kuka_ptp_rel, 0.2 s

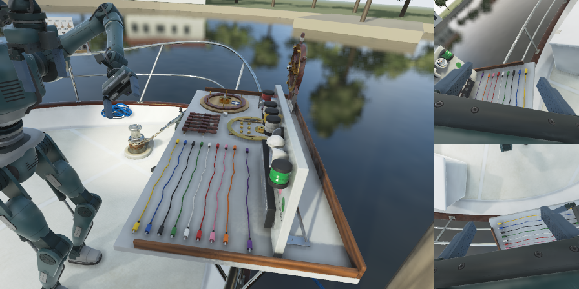R joints 151 40 -117 100 136 -99 52, 371 -190 1279, 0 0 -100, 0 100 0, 110. L joints 126 24 -125 107 -14 -4 -91, 503 -79 1180, 41 -83 -38, -75 -8 -65, 110. Torso joints 439. Base. Camera 857 -769 1494, -7 85 -52, 99 11 6

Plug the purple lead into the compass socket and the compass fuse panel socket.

R: PTP_REL {A1 0.05, A2 -0.02, A3 0.03, A4 -0.12, A5 0.05, A6 -0.12, A7 -0.04}
L: PTP_REL {A1 -3.08, A2 0.41, A3 -0.70, A4 3.34, A5 2.77, A6 -12.96, A7 5.26}
SET_torso({t1 -0.8})
